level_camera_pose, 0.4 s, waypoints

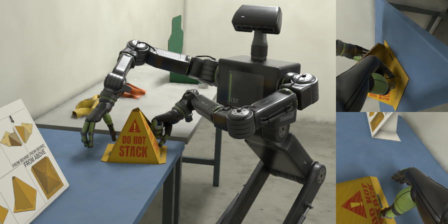R -215 609 1909, 20 97 -16, -76 5 -65, 86, tips 13 -2 125, 21 100 125, 4 99 125, -13 100 122, -28 99 105. L -16 638 1974, -12 71 -69, 99 0 -17, 0, tips 10 -41 124, 17 -54 124, 6 -45 63, -10 -43 56, -22 -42 51. Base. Camera 659, 1 25 97, 100 -3 0
R446652727520597484424505435086t500500500i500500500m500500500r500500500l500500500 L496660743488571431599500483000t500500500i500500500m500500500r500500500l500500500 B500500500

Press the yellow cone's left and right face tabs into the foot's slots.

R445652727522596482424505435096t509485497 L496661743488571431599500483000t501499500i500501500
